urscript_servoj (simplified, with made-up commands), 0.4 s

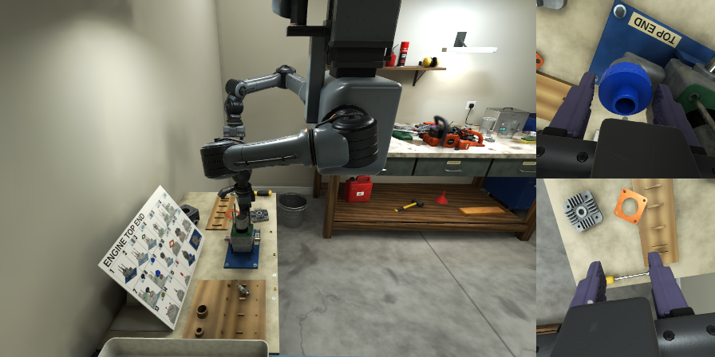R joints 115 72 -117 119 -73 16 47, 400 -325 303, -1 26 -97, 100 0 -1, 46. L joints 78 -6 -109 88 -72 -11 19, 341 -88 108, 0 0 -100, -25 97 0, 62. Torso joints 722. Base. Camera 228 833 772, 1 -89 -46, -100 -2 0
right: servoj([2.0099, 1.2605, -2.0395, 2.0753, -1.2783, 0.2762, 0.8231])
right: rq_move(130)
left: servoj([1.3628, -0.1101, -1.9049, 1.5343, -1.2529, -0.1932, 0.3328])
left: rq_move(87)
set_torso([0.722])
set_base([0.000, 0.000, 0.0000])

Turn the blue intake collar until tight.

left: servoj([1.3602, -0.1070, -1.9002, 1.5375, -1.2561, -0.1977, 1.2348])
